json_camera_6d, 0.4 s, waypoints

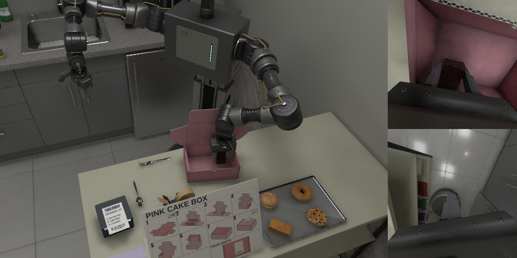R -519 -160 1551, -4 70 72, -71 -52 46, 0. L 124 135 1494, -4 69 72, -99 7 -13, 48. Base. Camera 1194, 5 -70 -71
{"right": {"position": [-0.519, -0.160, 1.551], "rotation": [-0.699, 0.491, -0.519, -0.713, -0.525, 0.465], "gripper": 0.000}, "left": {"position": [0.124, 0.135, 1.494], "rotation": [0.140, 0.717, -0.683, -0.989, 0.071, -0.128], "gripper": 0.048}, "base": [0.000, 0.000, 0.000]}

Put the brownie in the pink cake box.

{"right": {"position": [-0.519, -0.161, 1.551], "rotation": [-0.699, 0.491, -0.519, -0.713, -0.524, 0.465], "gripper": 0.000}, "left": {"position": [0.123, 0.148, 1.507], "rotation": [0.140, 0.713, -0.687, -0.989, 0.064, -0.135], "gripper": 0.068}, "base": [0.000, 0.000, 0.000]}
